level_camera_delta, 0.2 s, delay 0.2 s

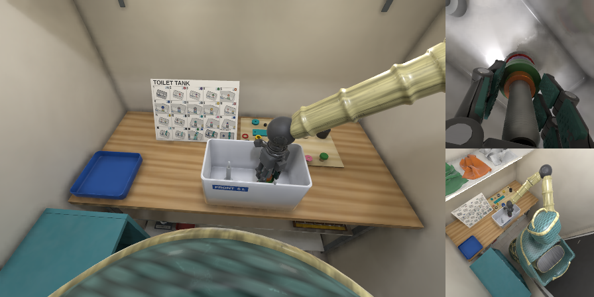R 172 599 386, 1 100 0, 91 -1 41, 48. Base. Camera 702, 0 75 66, 100 0 0

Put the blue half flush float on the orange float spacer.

R500478500 B500500500
